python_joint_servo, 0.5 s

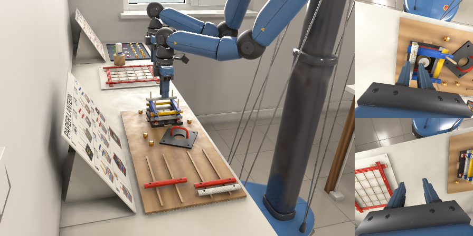R joints 19 7 104 0 -111 -19, 451 -343 169, 1 0 -100, 0 100 0, 45. L joints -41 24 69 0 -93 41, 461 -109 109, 1 0 -100, -1 100 0, 22. Torso joints 805. Base. Camera 721 1027 611, -24 -85 -47, -97 25 3
right.servo_j([0.333, 0.123, 1.812, 0.005, -1.931, -0.334])
right.gripper.move(0.045)
left.servo_j([-0.707, 0.414, 1.212, -0.003, -1.619, 0.715])
left.gripper.move(0.022)
torso.move(0.805)
base.move(0.000, 0.000, 0.000)

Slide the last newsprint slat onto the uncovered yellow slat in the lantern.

right.servo_j([0.334, 0.124, 1.812, 0.006, -1.931, -0.335])
left.servo_j([-0.547, 0.211, 1.520, -0.002, -1.726, 0.554])
